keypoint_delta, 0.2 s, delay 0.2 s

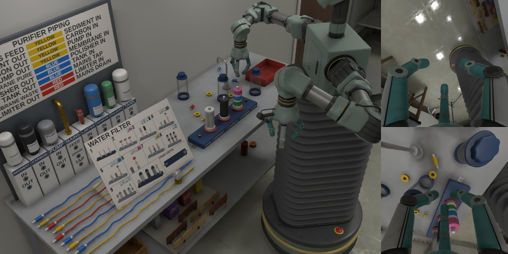R 188 1048 1824, -1 100 0, 62 1 -78, 27, tips 0 -22 147, 18 11 147, -18 11 147. L 267 896 1087, -1 100 0, -70 -1 72, 69, tips 0 43 147, 37 -21 147, -37 -21 147. Base. Camera 2017, -4 60 80, 100 6 0

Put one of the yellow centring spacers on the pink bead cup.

R484576537467498503495499471t500490500i509505500m491505500 L500500501498499503504499496t500500500i500500500m500500500 B500500500
